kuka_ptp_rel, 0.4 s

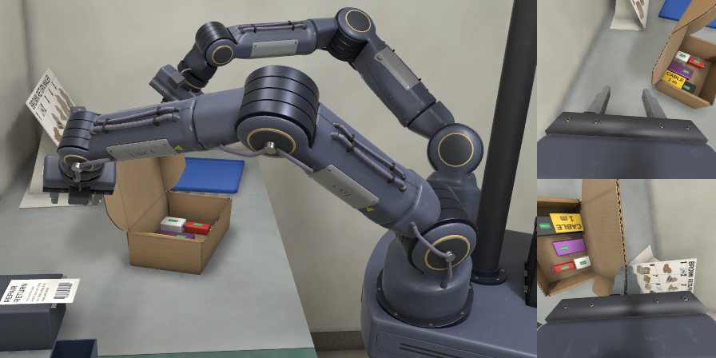R joints -5 50 42 67 -71 60 -46, 666 -5 261, 59 10 -80, 79 13 60, 2. L joints 31 41 30 70 2 44 -75, 667 266 198, 52 -51 -69, -78 -61 -14, 57. Torso joints 486. Base. Camera 10 1098 632, 31 -88 -36, -94 -35 4

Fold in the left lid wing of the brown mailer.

R: PTP_REL {A1 0.02, A2 -0.08, A3 0.05, A4 0.09, A5 0.10, A6 0.13, A7 -0.04}
R: GRIP(0.0)
L: PTP_REL {A1 -5.44, A2 12.26, A3 1.03, A4 -13.17, A5 -0.98, A6 4.83, A7 -4.19}
